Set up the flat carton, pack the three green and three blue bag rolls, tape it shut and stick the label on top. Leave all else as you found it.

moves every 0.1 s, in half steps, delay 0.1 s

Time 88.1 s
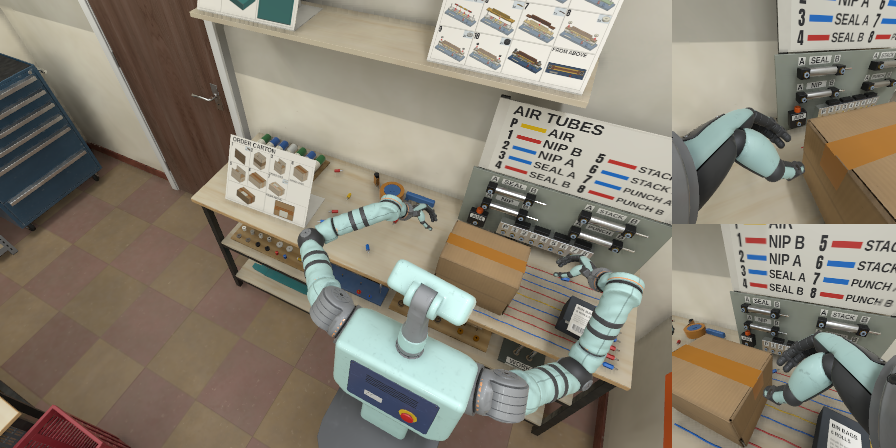C550 R655758412444576534552500586032t513517605i518561605m504561605e653787344 L574779475562572469454500411032t513483605i518438605m503438606e467769450

R535596558503504505500
R532590554503504505500
R518554532
hold
hold
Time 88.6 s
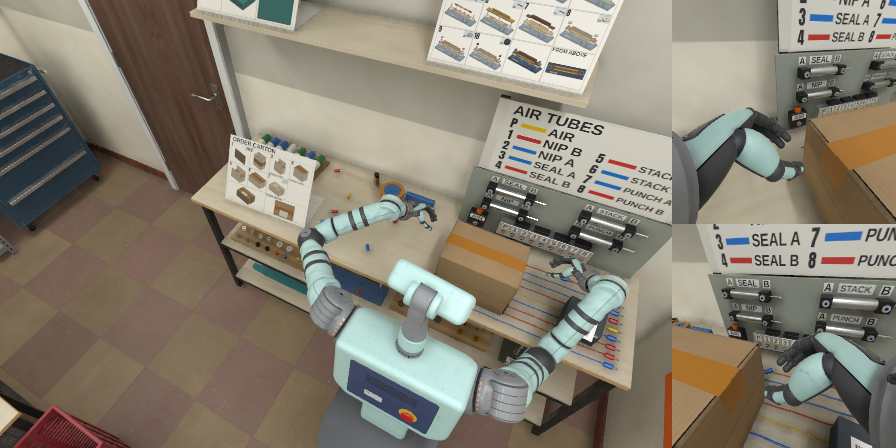C550 R663779425441572537554501584032t513517605i518561605m504561605e637800356 L574779475562572468454500411032t513483605i518438605m503438606e467769450

R499496496500502498500
hold
hold
R498496500
hold
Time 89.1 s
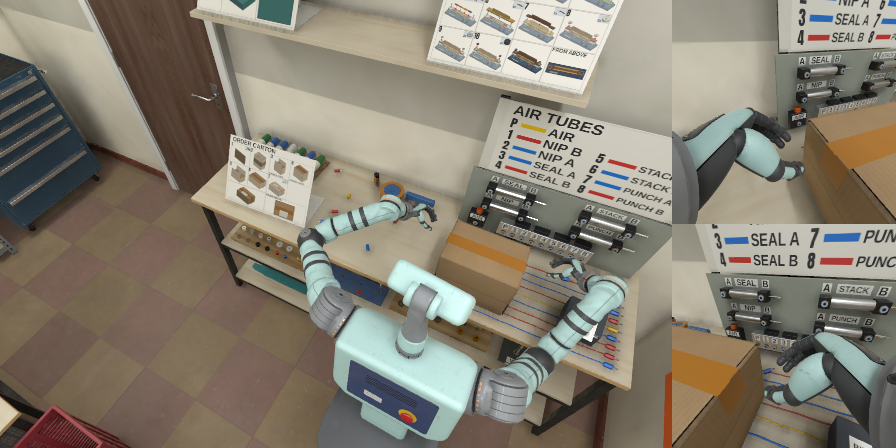C550 R663779425442572537554500584032t513517605i518561605m504561605e637800356 L574779475562572469454500411032t513483605i518438605m503438606e467769450

L500496498
R500494498
L501498496
hold
hold
hold
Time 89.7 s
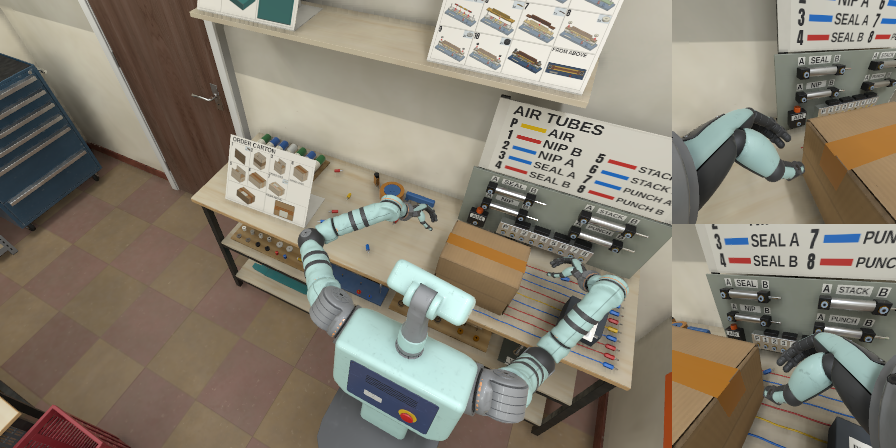C550 R663778425442572537554500584032t513517605i518561605m504561605e637800356 L574779475562572469454500411032t513483605i518438605m503438606e467770451

R474546499507502507500e454540503 L514544482496502491500
R449592502509504514500e413574496 L530590465493502484500
R445588509508504512500e421566488 L536588465493500486500
R451564512507502507500e450546475 L535562468496500491500
R461540512e477528473 L532538474
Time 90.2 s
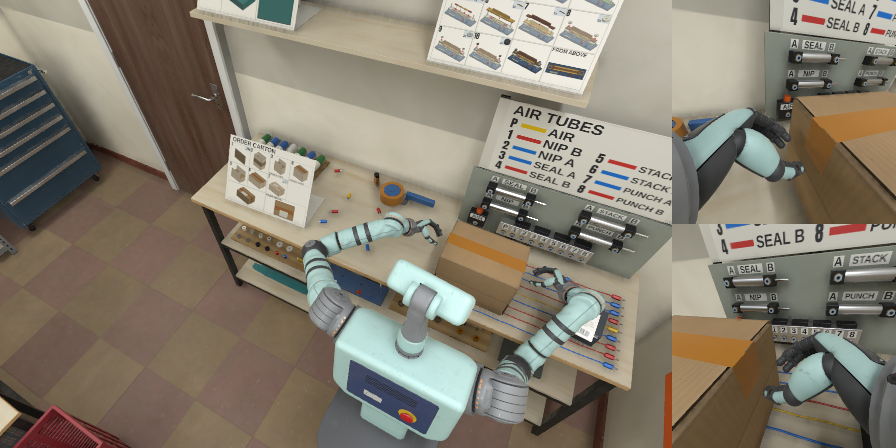C550 R653795427438565543557500582032t513517605i518561605m504561605e624812355 L581795469567565465454500411032t513483605i518438605m503438606e469782447

R471516510e496512481 L527516479
R482498507e504502493 L517500485
R489484504499500504500 L507484493496500499500
R488472508488500520500 L500472500477500501500
R485464511477500534500t503500500 L495464505458500504500
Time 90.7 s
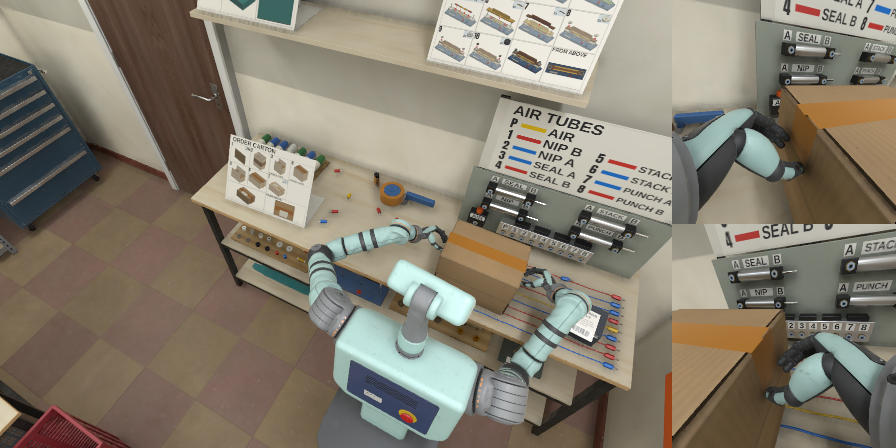C550 R648798429437564543557501582032t510517604i517561605m504561605e622816350 L586798466568564464454499411032t512483605i516438605m503438606e474787446

R485466511471502541500t504500500 L494466507448500504500
R483472511470504545500t505500500 L493472507446498505500
R483480511470506547500i502500501e532464515 L491478504445496507500i502501501
R482486510468508545500t506500501e526468513 L491486504445494507500
R480494510466510544500e523474507 L493494505445492507500t502501500
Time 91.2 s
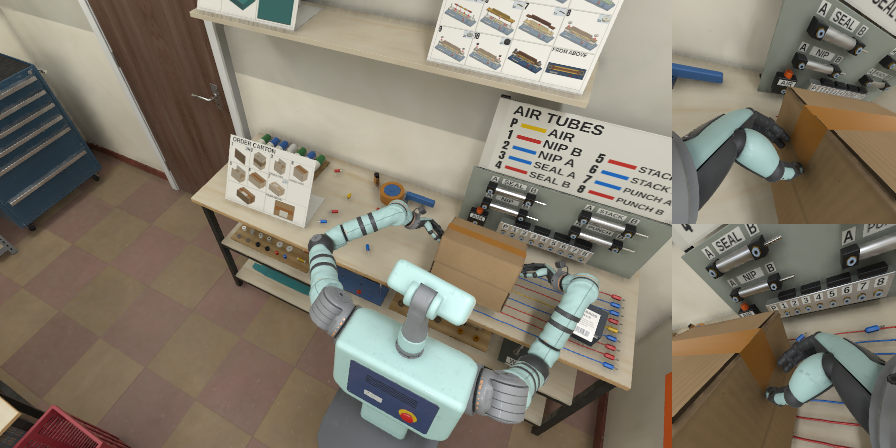C550 R645790431415542531550548573032t511517604i517561605m504561605e634806352 L582790469567542439459452422032t512483605i516438605m503438606e475777450

R480502510466512544500t506500501i502501500e520480504 L493500503445490507500t502501500i503502500
R480510510467514542500e512486502 L494508501445488509500
R478516510467516540500t506500500e506492501 L492516498447488510500t502501500i503502500
R478524508466518538500e502498500 L493520496449486512500
R478530508464520535500e500500502 L495526497450484514500i502503500
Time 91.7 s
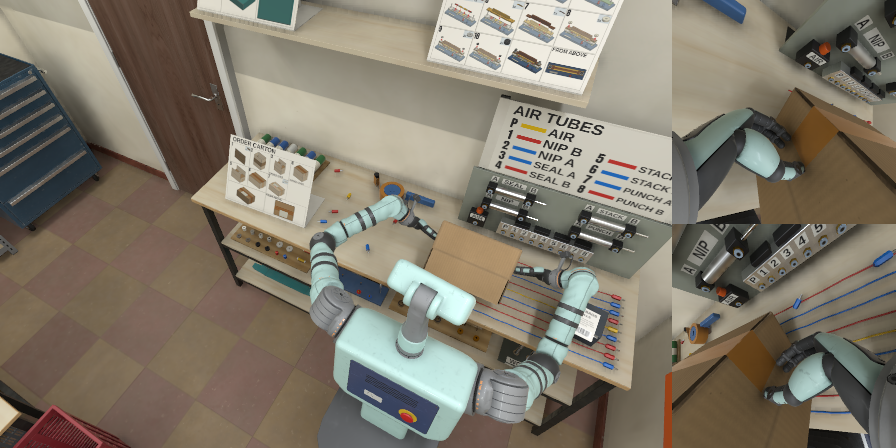C550 R641793434407516533531584545032t512516605i519561605m504561605e639801352 L579794472573515433474416452033t514483605i518437605m503438606e476776451

R476536507462520535500i500502500e496502501 L494534499450482514500t499500500i501503500
R476542507461522533500t505501500e494506501 L492538498452482517500
R476548507459522530500i499502500e493508503 L493544496453482519500i500504500
R478550508462520527500 L495548497458482518500
R485540505474514515500t501502500i499499500 L499534496473490511500i499504500
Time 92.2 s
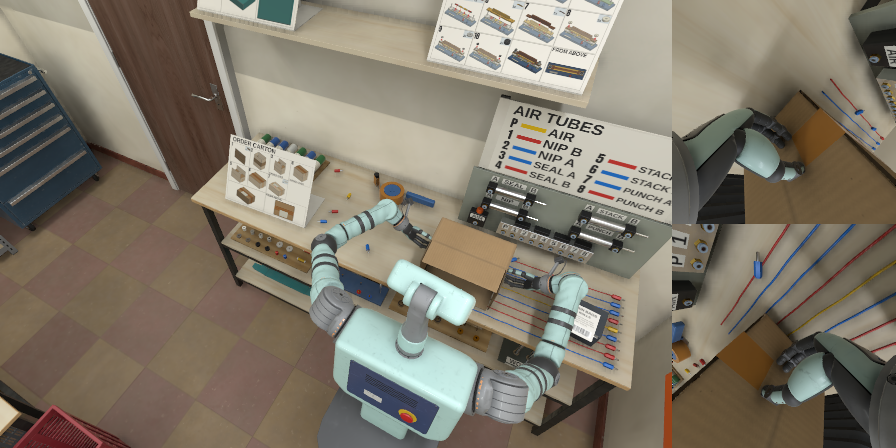C550 R638805436413501549506600508034t516516604i519563605m504561605e639803350 L575806474583501445496400492033t513483604i519437606m503438606e477778450

R491522502 L501518494
R503506495500500498500t499502500m500501500 L494502499500500498500i499504500
R515494489507496493500t498502500 L482492507507502493500i499504500
R519486488527490479500t497501500 L479486512530510484500i499500500
R517482489546484465500t497500500e479520502 L483482511552518474500i499498500
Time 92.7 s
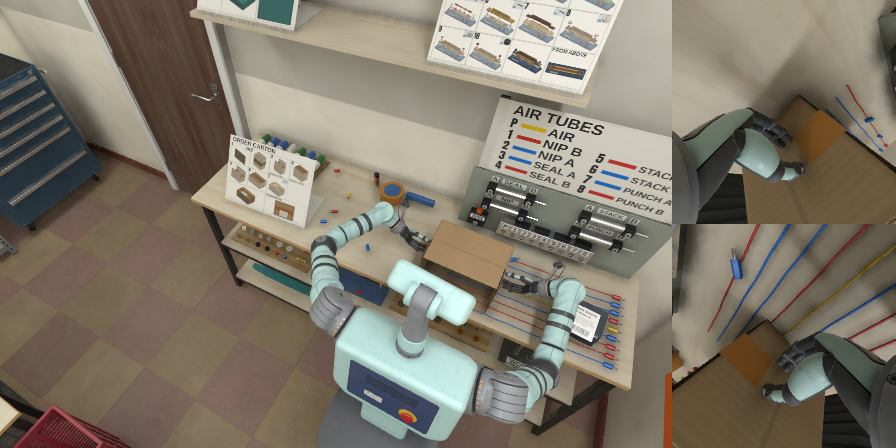C550 R639810435414501551503600503031t516518604i518561605m504562605e639804349 L573810475585500447498400497031t513483604i518441606m503439606e477780449

R509486494549480453500t498499500 L491486506564520476500i500497500
R502490498544478446500 L498488502568520485500
R498490500540478443500 L500490500569522490500
R498492500540480443500e468520506 L500492498569522490500
R498492500540480443500e462524506 L501490496570520488500
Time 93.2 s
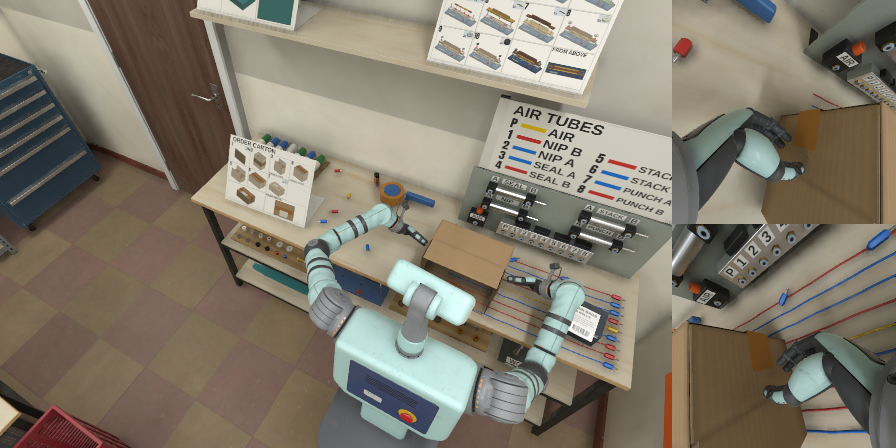C550 R641807434411526537543575550032t513517604i518561605m504562605e633809348 L571808477573525436473425440032t513483605i518439606m503439606e471782448

R496490497540480443500e465524503 L499490496570520488500
R495492497540480443500e466524497 L499492496569520490500
R494494499540480445500e464522497 L501494494568518489500
R483502505535486448500 L513500486563512491500
R471506510532494454500e464528476 L523506478555506493500
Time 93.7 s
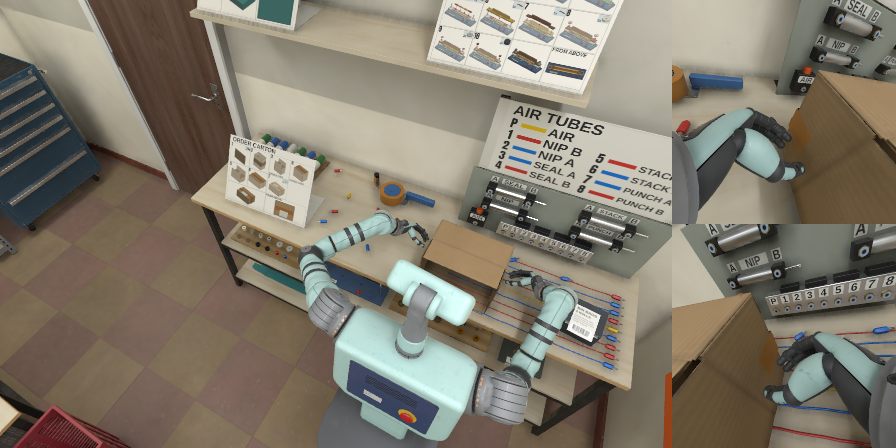C550 R640807434428557538558520579032t513517604i518561605m504562605e623816348 L571808477566557452454480413032t513483605i518439606m503439606e465786444

R474502509520498471500e484518478 L521502480534502495500
R482494507506498493500 L515494487
R491486506496498509500 L507484495490500500500
R491478506492500521500 L502476498476502499500
R486474507483502533500 L498476502461502500500
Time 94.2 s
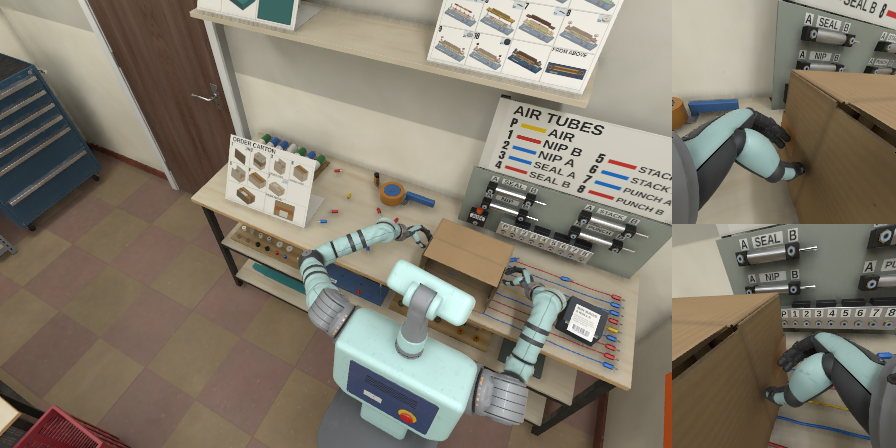C550 R637807436435563543558505581032t511517604i517561605m504562605e619819345 L574807475567562460452495412033t512483604i517438605m503439606e466790442

R483476511477502544500t503500501 L495478505451500502500
R483482511476504548500t504500501i502501501 L494482507447498501500i502501500
R483490511474506548500t505500501 L495488505445494501500
R482496510474508548500e510482522 L493494503444492503500
R480498508474512548500t506499500e504486519 L494496501446492503500t501499500i502502500
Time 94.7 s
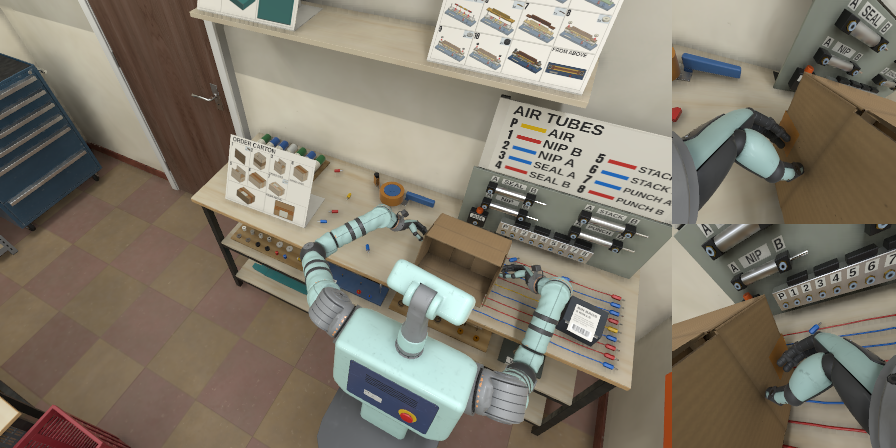C550 R634802439416540535552545573031t510518605i517561605m504562605e626813350 L572803477569539439456455422033t512483604i517438605m503439606e468784446

R480502508472514545500e503490513 L494502501446490505500t502499500i502502500
R480504508470514545500t506499500i501502500e504492511 L494504499446486505500i502502500
R480510508470518545500e500496508 L494508499447484508500
R478514508469520541500t506500500e495500503 L494512499447484508500
R478518506468522538500e495502503 L494516499449480510500i501503500
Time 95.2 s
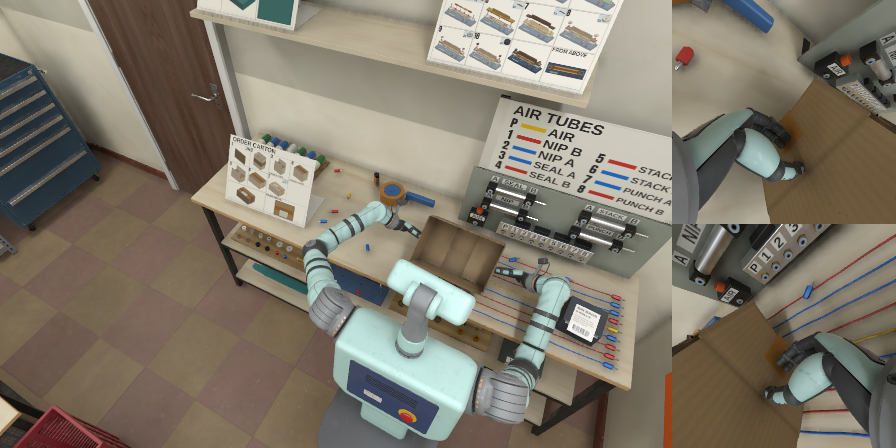C550 R630804441410512542534580549032t512517604i519561605m504562605e628811351 L568804480576511436470420449032t513483604i518437605m503439606e469782447

R478522506466524536500t505500500e494504501 L495520497452478515500
R481526504463526533500e494504499 L495524495454478517500
R481528502461526531500t501500501i499499500 L495526495455476519500t499500500i500504500
R483534503460526526500 L497530495458474524500
R487536501461526523500t497499501m500499500 L499532494462476525500i499500500
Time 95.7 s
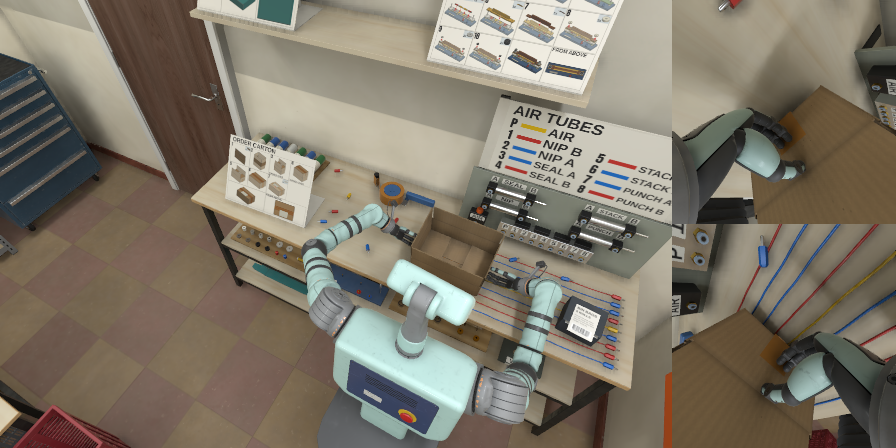C550 R627812442420501560512598513032t518518604i518562605m504562605e627813349 L565812481589500454492402485030t515483604i519440605m503439605e469781447

R490528500475516513500t496505499i500496499m500498499 L504526493476486516500t497500500i499498500
R494518501t495509498i500494499m500497499 L503516495t497501500m501498501
R503510495t496510498i500495499 L496508501498498502500t497499500
R512500490t496501500i500503501m500502501 L486500507t497497500m500496501
R514494491t498495501e504498503 L486494507t500498500
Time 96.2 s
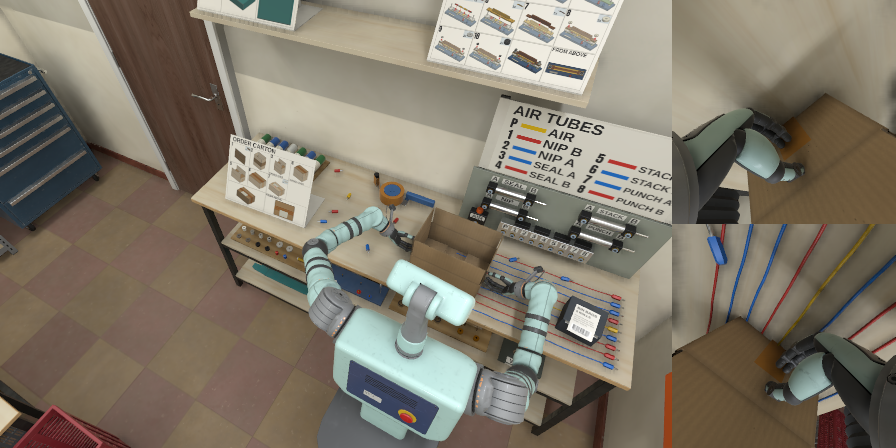C550 R627818442426504567504600498024t514522604i518557604m504559604e627813348 L565818482592502461502400498033t512484604i518439605m504439605e470781448

R506496493 Lt501499500m499500500
Rm500501500 L498496498m500501500
Lt501500500
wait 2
R500498498
hold
R500498498
hold
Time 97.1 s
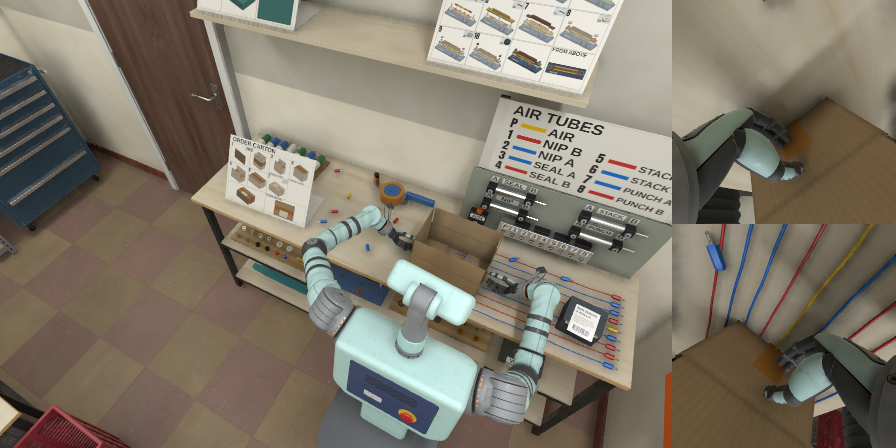C550 R629818441426505567504600498032t513517605i518562606m504562605e627813348 L563818483592503462502400499032t513483604i518439605m504438605e469780448

hold
R520466484522490484500 L480468508525510487500t500503500i500497500m500497500
R537436471542478466500 L462438517548522477500t500508500i500492500m500493500
R530418465538470455500e528482492 L461418502558528487500m500493500
R516410464529468447500e537470499 L469410483562528498500
R511406466526468444500e543464501 L472406478561528502500
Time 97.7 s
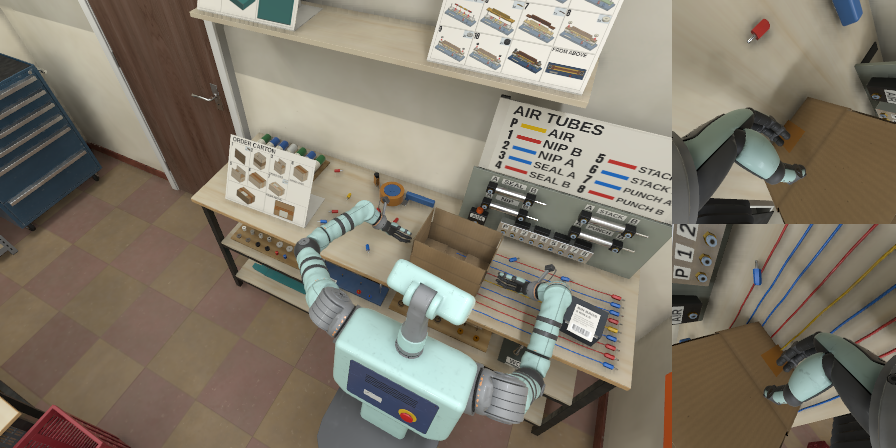C550 R634806436418509557525594521032t513517605i518562606m504562605e632812345 L557807484587507451491405470043t512488605i518433605m504433605e462777447

R509406465526466444500e544458503 L474406476560530504500
R509406465523466446500e544456503 L474406476560530506500
R509406465523466446500e542452507 L475404474562528507500
R507406465523466446500e538450506 L473406472562528505500
R505406464525468446500e535448507 L473404474560530504500
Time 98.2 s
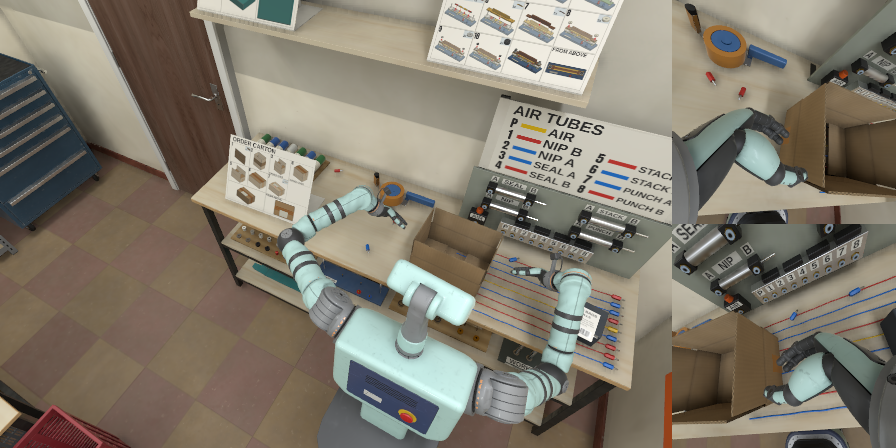C550 R637785427417540538555566551032t513517605i518562606m504562605e644800345 L549785479572540443481433428047t512491605i518431605m504431605e450761445

R505406464526468444500e531450508 L473406472560530506500
R505408464524466444500e528448512 L473408472560530506500
R504408462523466446500e524446511 L475406472560528504500
R503414464523470450500e518452512 L475414472554526505500
R502446478514482470500 L483448482534516503500
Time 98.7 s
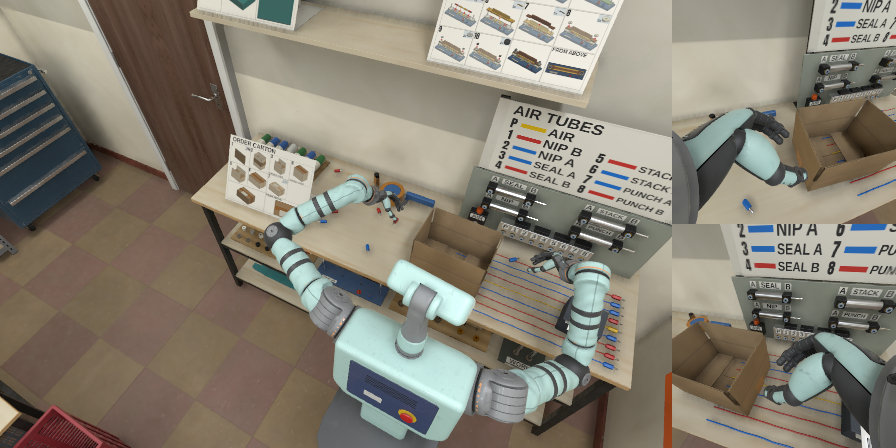C550 R639758416441576528555512582032t513517605i518562606m504562605e653785346 L541758472554576464458488410047t512491605i518431605m504431605e442748441

R500482492504494491500 L495482493510506500500
hold
hold
L498498498500500500500
hold
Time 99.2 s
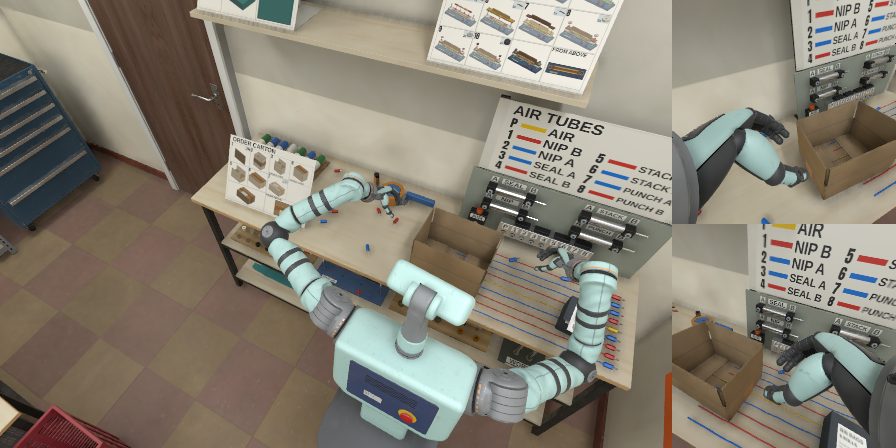C550 R640751413450582528549500587032t513517605i518562606m504562605e654781347 L539752470550582472451500413047t512491605i518431605m504431605e441746439

hold
R499496496
hold
hold
hold
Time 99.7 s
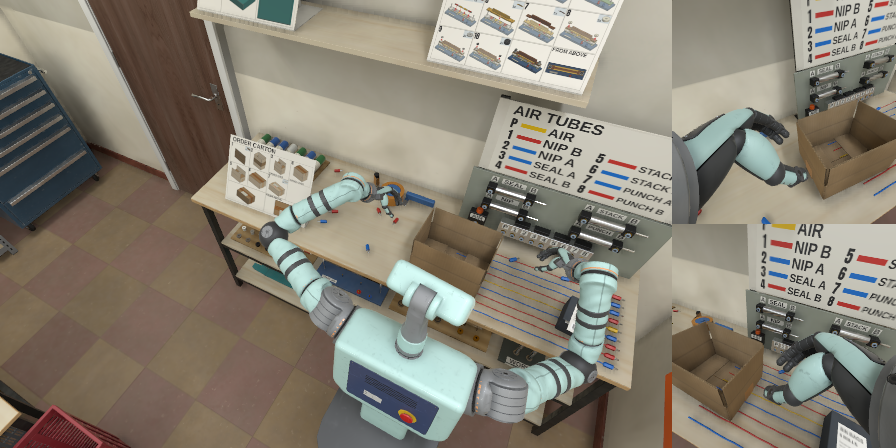C550 R640751413450582528549500587032t513517605i518562606m504562605e654781347 L539751470550582472451500413047t512491605i518431605m504431605e440746439

hold
R497492495e510486482 L498492498
R497478495e531446439 L499478496e502484498
R497462493e534410415 L499462494e501462494
R500450492502498498500e526390415 L497448493e502450492
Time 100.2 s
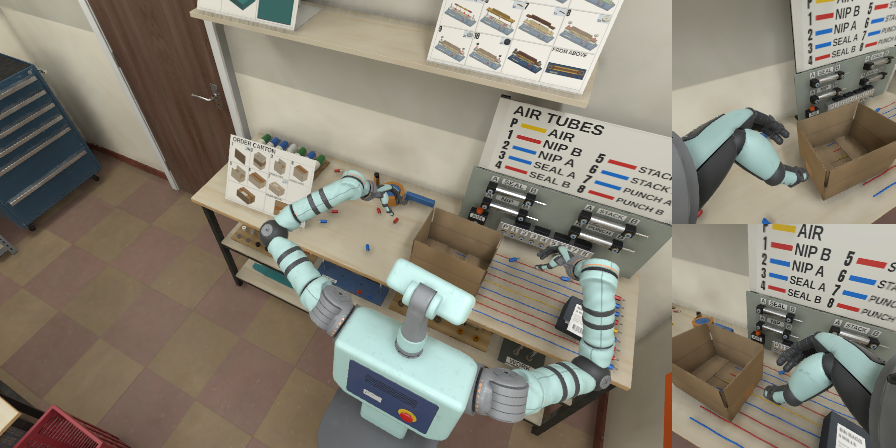C550 R639749413450582528550500587032t513517605i518562606m504562605e658775340 L539750470550582472451500413047t512491605i518431605m504431605e440744439

R499442494e517386428 L497442493e503448495
R500448498e506402450 L498450498e505454497
R502456500e499420463 L500458502e505458497
R502460502e498426471 L502460502e503458496
R500460500e497430475 L500460500e503458496
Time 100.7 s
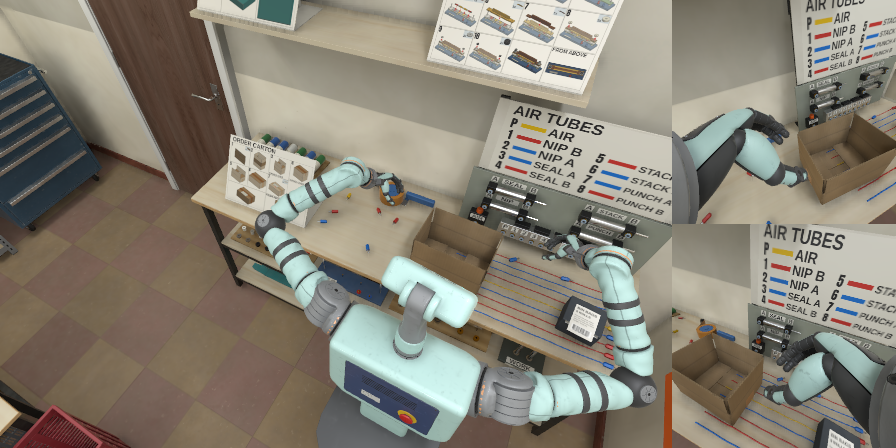C550 R639734412451582528549499587032t513517605i518562606m504562605e662746323 L538734469550582472451500413047t512491605i518431605m504431605e441730437

R500458498e497430477 L498458500e503458496
R500460498e496430479 L498460498e503458496
R500470498500500502500e496436481 L500470498e501464496
R500486500e497454483 L500486500e502476498
Re499480494
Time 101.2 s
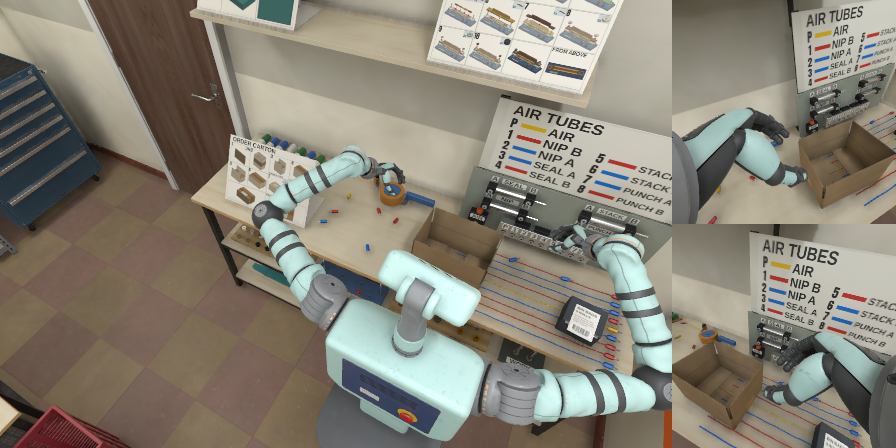C550 R639725413450582528549500587032t513517605i518562606m504562605e661726316 L539725470550582472451500413047t512491605i518431605m504431605e441718435

Re500496500 L500500500e504502503
hold
hold
R499496496
B499501498
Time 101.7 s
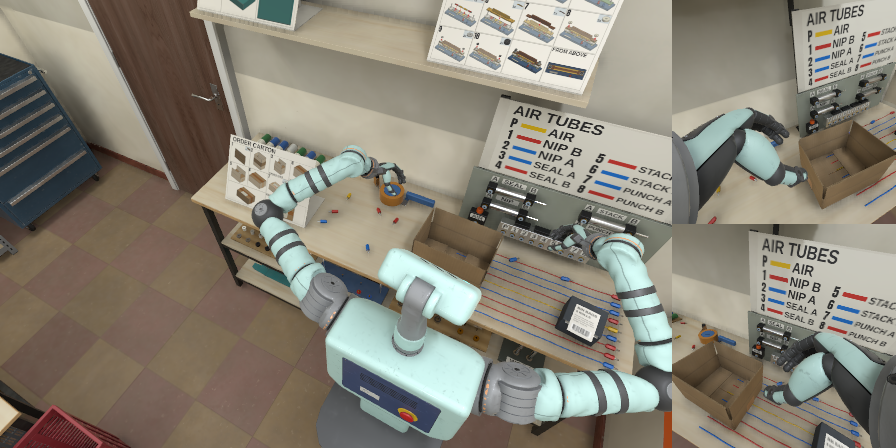C550 R640726413450582528549500587032t513517605i518562606m504562605e661724314 L539726470550582472451500413047t512491605i518431605m504431605e441717435

B497506492
B494512483
L492496500 B492518475
B489523468
B487529461
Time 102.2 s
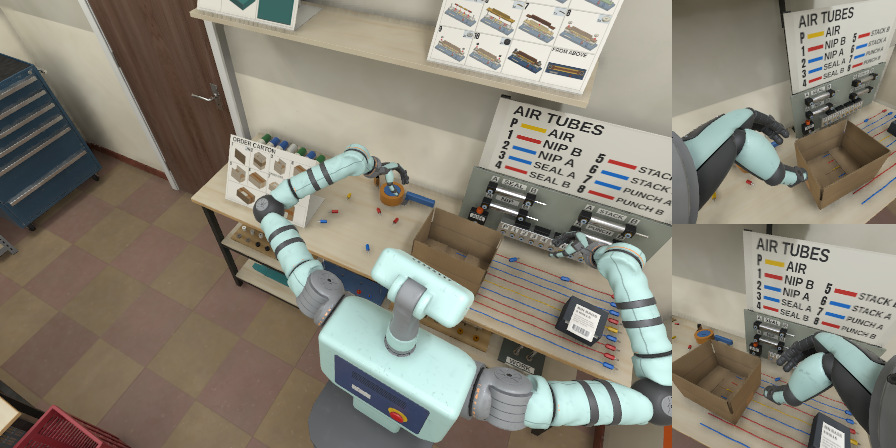C550 R638726406451582531554500584032t513517605i518562606m504562605e654724308 L541725469548582469446500416047t512491605i518431605m504431605e440716439

B485534453
B483539446
B481544441
B480548436
B479551431
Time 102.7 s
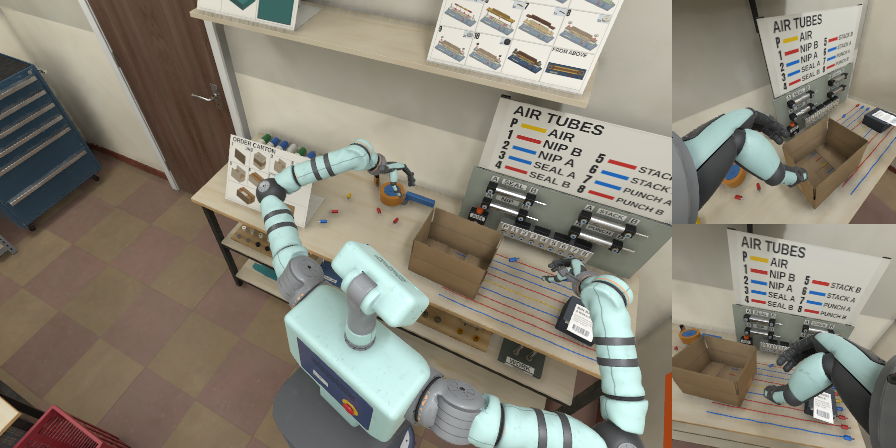C550 R628726386459582540570500571032t513517605i518562606m504562605e626724288 L545725468541582460430500429047t512491605i518431605m504431605e440717457

B477553427
B476556424
B476558422
B476559420
B476560419
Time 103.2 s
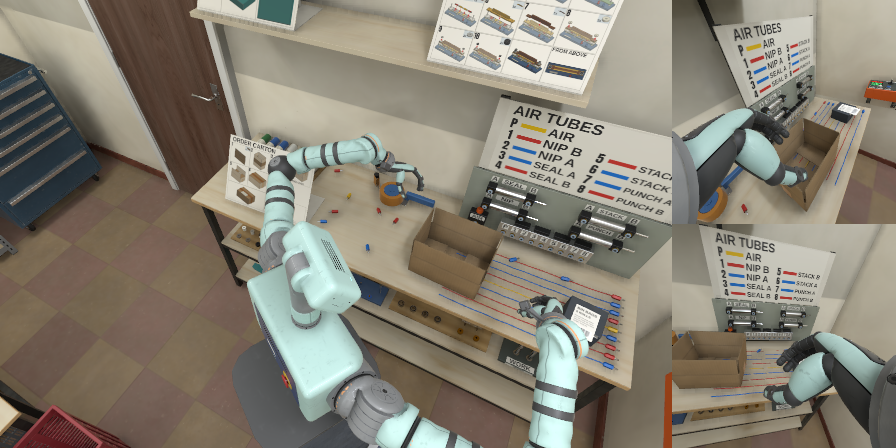C550 R605725362472582551588500548032t513517605i518562606m504562605e576724269 L550725463528582450412500452047t512491605i518431605m504431605e447717484

B476560420
B476559421
B477557423
B477555426
B478552429
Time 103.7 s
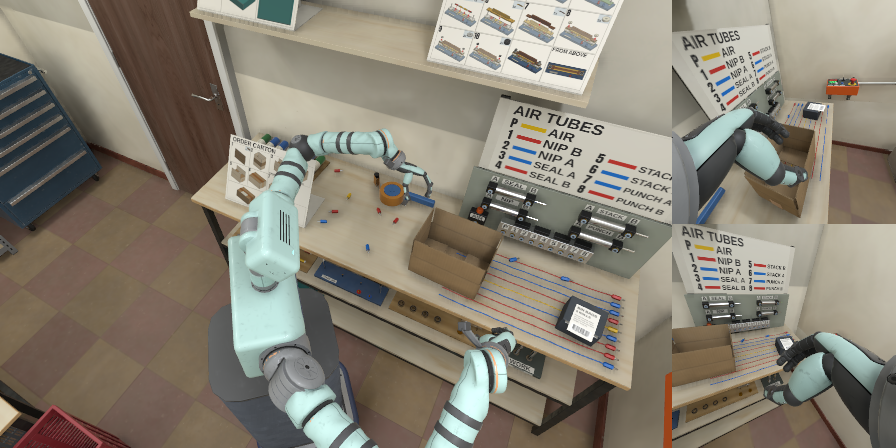C550 R576725345489582556598500519032t513517605i518562606m504562605e520724265 L554725459511582443402500481047t512491605i518431605m504431605e462717509

B480549433
B481546439
B482541445
B484536450
B486531457
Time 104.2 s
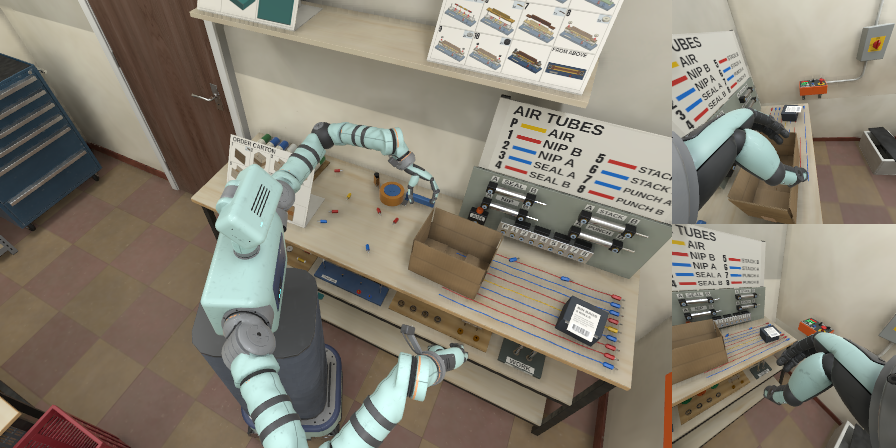C550 R550725339503582557600500495032t513517605i518562606m504562605e474724274 L556726454497582442400500505047t512491605i518431605m504431605e480717525

B488526464
B491521472
B493515480
B496509488
hold
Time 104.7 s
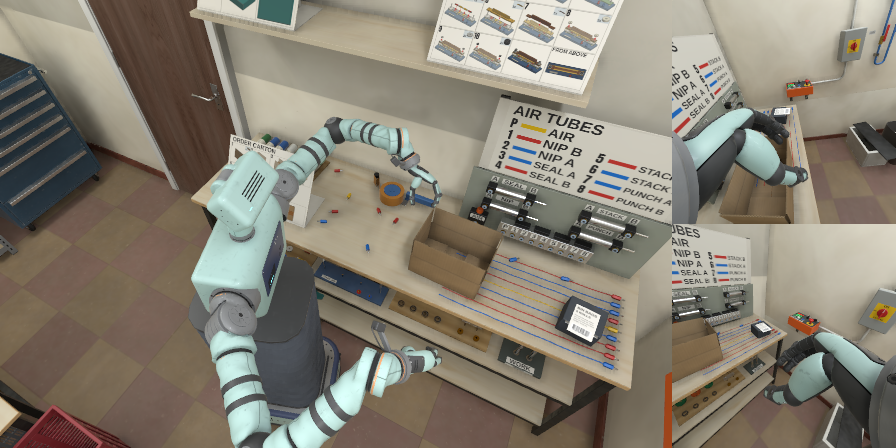C550 R537725338509582557599500484032t513517605i518562606m504562605e452724283 L557726452491582443401500516047t512491605i518431605m504431605e490717531

hold
hold
hold
hold
hold
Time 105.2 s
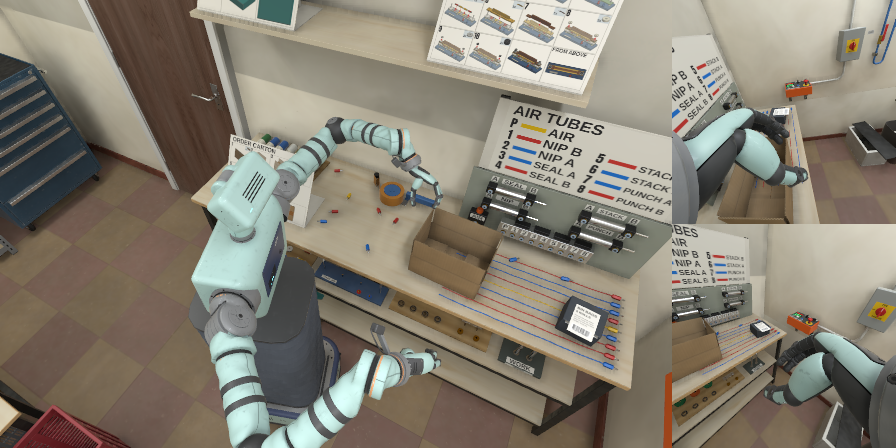C550 R537726337509582557599500483032t513517605i518562606m504562605e451724284 L557726451490582443401500517047t512491605i518431605m504431605e491717532

hold
hold
hold
hold
L471520543496484518500
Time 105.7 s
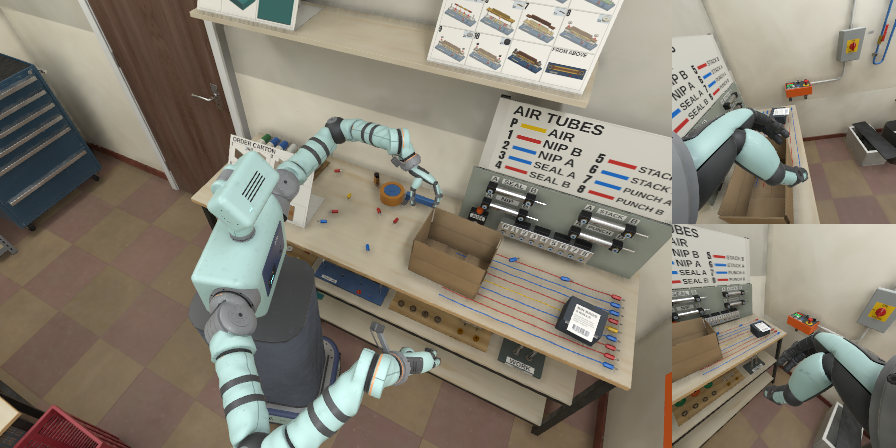C550 R537725337509582557599500483032t513517605i518562606m504562605e451724284 L557726451491582443401500517047t512491605i518431605m504431605e491717532

L445542589495468536500
L436548603494462540500
L434548605496462540500
L436550601496462540500
L439550600498460540500
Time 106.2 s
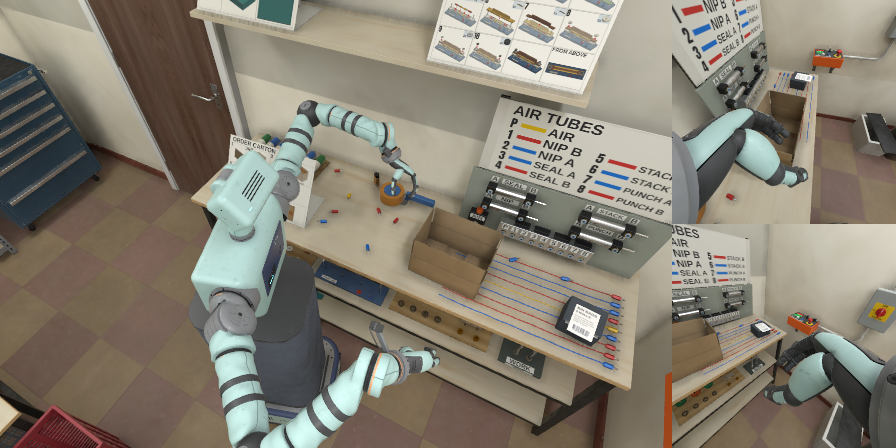C550 R537725337509582557599500484032t513517605i518562606m504562605e451724284 L542737475485574435406469487047t512491605i518431605m504431605e468705541

L439548598500458539500
L437550599501458537500
L434550601501458535500
L434548603503456535500e457466479
L434548603505454534500e464482488
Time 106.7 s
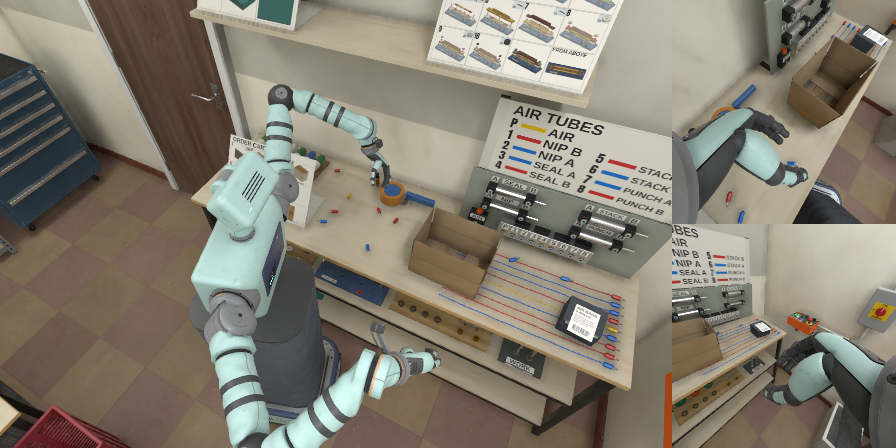C550 R537726337509582557599500484032t513517605i518562606m504562605e451724284 L527750499487569428430442457047t512491605i518431605m504431605e446686536

L434548601506454530500e471488492
L435548599508456530500e479494494
L435548599508454530500e489494494
L435548599510454529500e498490491
L435548599515454528500e507490493
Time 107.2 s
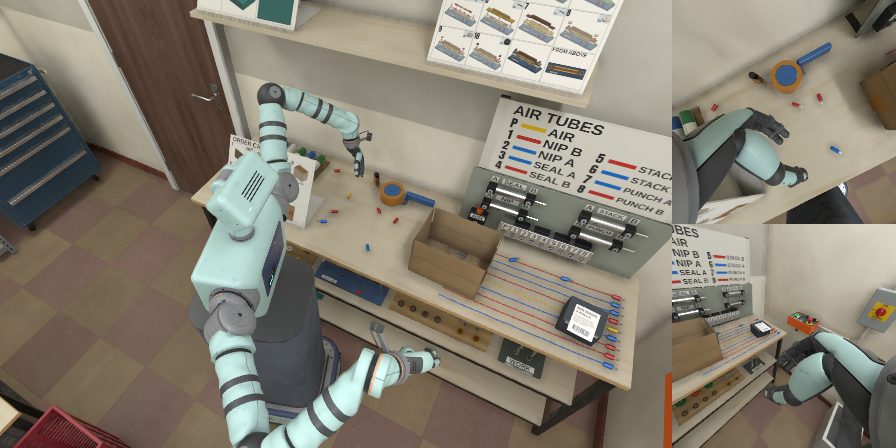C550 R537726337509582557599500484032t513517605i518562606m504562605e451724284 L510764527499569428474430433047t512491605i518431605m504431605e439683534

L433548597515454526500
L433546597518454524500
L435546599520454522500
L435548597520454522500
L436548595522456521500
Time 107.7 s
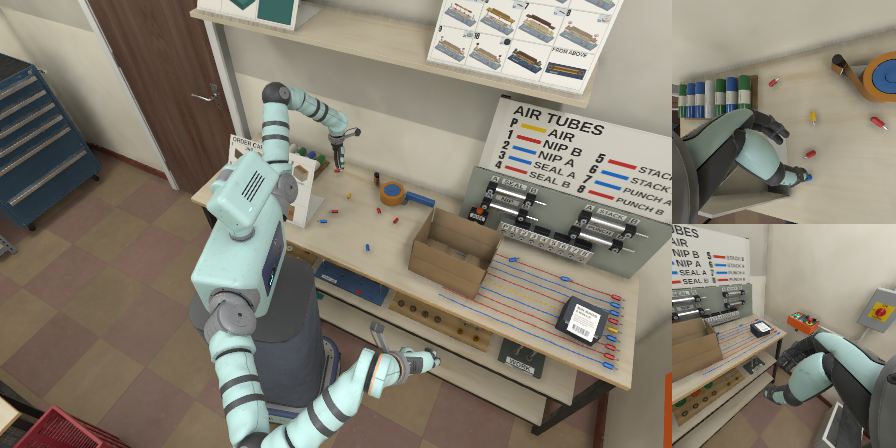C550 R537725337509582557599500484032t513517605i518562606m504562605e451724284 L492780557512581442527441424047t512491604i518431605m504431605e443683533

L435548597525456519500
L435546597527456520500
L436546595529458518500
L436548595531460517500
L436548595531462517500
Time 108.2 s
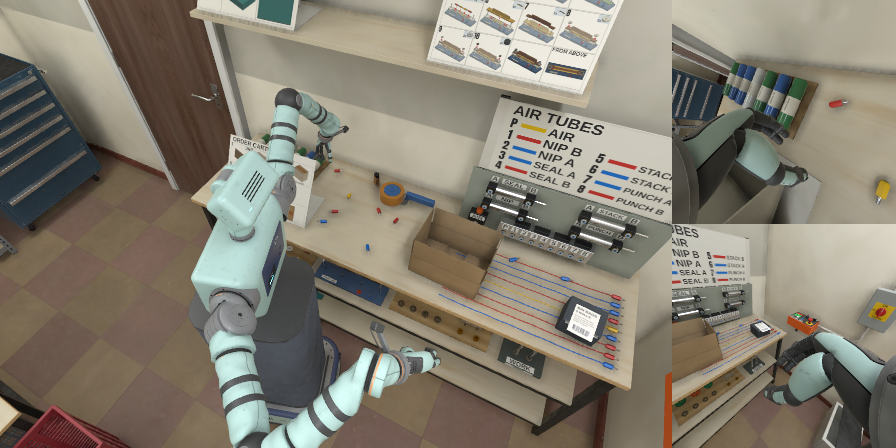C550 R537725337509582557599500484032t513517605i518562606m504562605e451724284 L475794585515593468566466433047t512491604i518431605m504431605e451691539

L436548595533462517500
L439544588534464515500
L463526552523478509500
L486506518
hold
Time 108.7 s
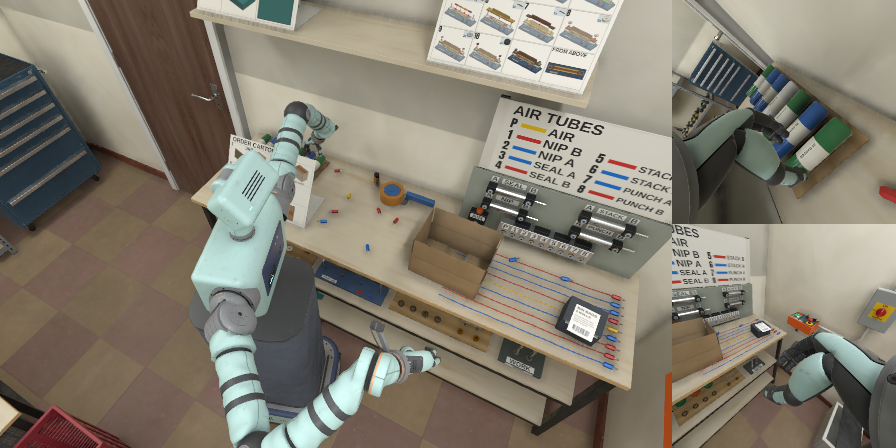C550 R537725338509582557599500484032t513517605i518562606m504562605e451724284 L462805605510599493585488449047t512491604i518431605m504431605e456708545

L496496497502500500500
L496502499
L493534507
L489564514
L489566512
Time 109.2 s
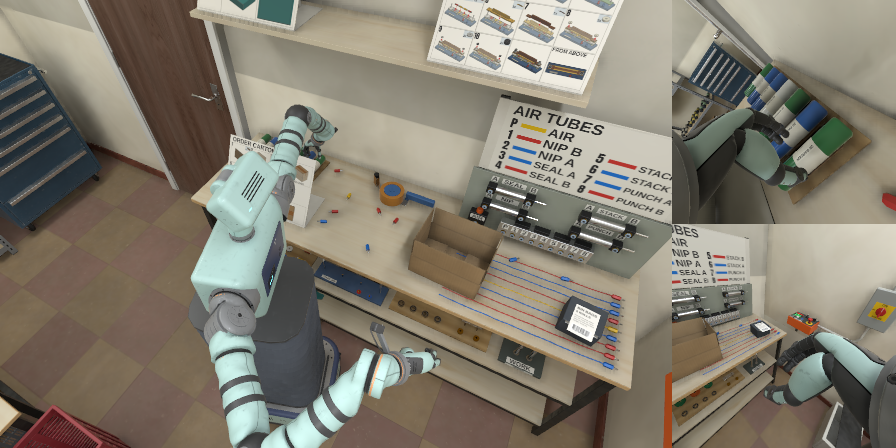C550 R537726337509582557599500484032t513517605i518562606m504562605e452724284 L461811607509599494585489449047t512491604i518431605m504431605e457712546

L491556506502500500500
L494546501
L496536499
L496526497
Lm500493501
